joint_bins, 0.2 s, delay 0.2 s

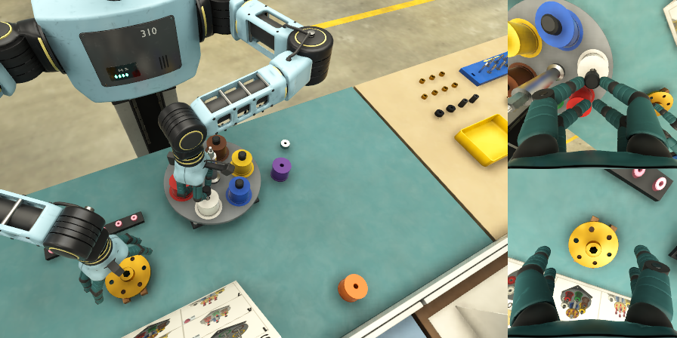R joints 90 47 -99 98 -91 82 116, 491 -201 87, 0 0 -100, -43 90 0, 112, tips 18 -66 131, 19 66 131, -19 66 131, -19 -66 131. L joints 97 22 -95 106 -86 87 44, 404 21 145, 1 3 -100, 77 -64 -1, 17, tips 19 16 131, 19 -17 131, -19 -10 128, -19 8 128. Torso joints 729. Base. Camera 751 -51 783, -45 29 -84, 44 89 7

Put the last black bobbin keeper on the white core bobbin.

128 128 128 128 128 128 128 254 128 128 128 128 128 128 128 128 128 128 128 128 126 126 125 127 125 127 129 5 128 128 128 128 128 128 128 128 128 128 128 128 128 128 128 128
